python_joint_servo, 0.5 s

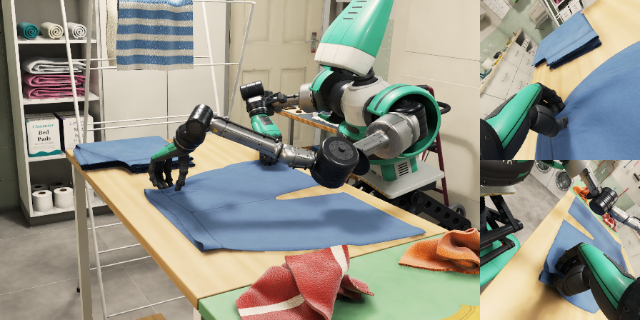R joints 86 48 -60 126 102 -75 -30, 391 -33 15, 1 1 -100, -21 98 1, 15, tips 15 34 123, 21 63 125, 4 64 125, -12 66 122, -28 68 109. L joints 92 29 -50 61 81 -77 -34, 712 150 15, 1 -1 -100, -55 84 -2, 17, tips 15 -32 123, 21 -64 125, 4 -65 125, -12 -66 122, -28 -67 109. Torso joints 104. Base. Camera 893 1429 478, -26 -92 -29, -97 26 3
right.servo_j([1.499, 0.844, -1.054, 2.191, 1.782, -1.314, -0.519])
right.gripper.move(0.015)
right.move_thumb(0.015, 0.034, 0.123)
right.move_index(0.021, 0.063, 0.125)
right.move_middle(0.004, 0.064, 0.125)
right.move_ring(-0.012, 0.066, 0.122)
right.move_little(-0.028, 0.068, 0.109)
left.servo_j([1.602, 0.503, -0.873, 1.064, 1.417, -1.337, -0.597])
left.gripper.move(0.017)
left.move_thumb(0.015, -0.032, 0.123)
left.move_index(0.021, -0.064, 0.125)
left.move_middle(0.004, -0.065, 0.125)
left.move_ring(-0.012, -0.066, 0.122)
left.move_little(-0.028, -0.067, 0.109)
torso.move(0.104)
base.move(0.000, 0.000, 0.000)

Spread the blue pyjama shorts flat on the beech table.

right.servo_j([1.502, 0.829, -1.061, 2.191, 1.772, -1.315, -0.505])
right.gripper.move(0.000)
right.move_thumb(0.018, 0.061, 0.112)
right.move_index(0.020, 0.049, 0.120)
right.move_middle(0.004, 0.056, 0.122)
right.move_ring(-0.012, 0.058, 0.122)
right.move_little(-0.027, 0.060, 0.109)
left.servo_j([1.592, 0.517, -0.872, 1.079, 1.418, -1.343, -0.595])
left.gripper.move(0.000)
left.move_thumb(0.019, -0.066, 0.108)
left.move_index(0.020, -0.046, 0.118)
left.move_middle(0.004, -0.055, 0.122)
left.move_ring(-0.012, -0.061, 0.122)
left.move_little(-0.028, -0.063, 0.109)
